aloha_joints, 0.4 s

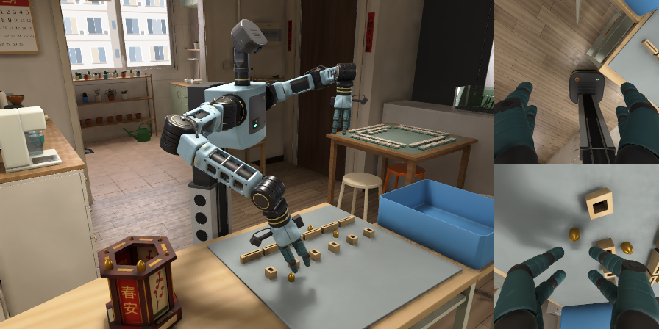R joints 85 96 -107 91 -72 53 40, 414 -520 67, 30 22 -93, -58 81 0, 32, tips 19 -24 131, 19 24 131, -19 24 131, -19 -24 131. L joints 108 41 -89 107 -74 98 -23, 430 130 291, 0 0 -100, 0 -100 0, 112, tips 19 66 131, 19 -66 131, -19 -66 131, -19 66 131. Torso joints 754. Base. Camera 606 -1351 620, -35 88 -32, 93 37 -1
[1.877, 0.721, -1.552, 1.863, -1.285, 1.713, -0.405, 1.00, 0.019, 0.066, 0.131, 0.019, -0.066, 0.131, -0.019, -0.066, 0.131, -0.019, 0.066, 0.131, 1.480, 1.678, -1.860, 1.583, -1.252, 0.921, 0.694, 0.28, 0.019, -0.024, 0.131, 0.019, 0.024, 0.131, -0.019, 0.024, 0.131, -0.019, -0.024, 0.131, 0.754, 0.000, 0.000, 0.000]

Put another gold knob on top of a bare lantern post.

[1.877, 0.720, -1.552, 1.862, -1.285, 1.713, -0.405, 1.00, 0.019, 0.066, 0.131, 0.019, -0.066, 0.131, -0.019, -0.066, 0.131, -0.019, 0.066, 0.131, 1.443, 1.641, -1.900, 1.537, -1.208, 0.846, 0.645, 0.28, 0.019, -0.024, 0.131, 0.019, 0.024, 0.131, -0.019, 0.024, 0.131, -0.019, -0.024, 0.131, 0.754, 0.000, 0.000, 0.000]
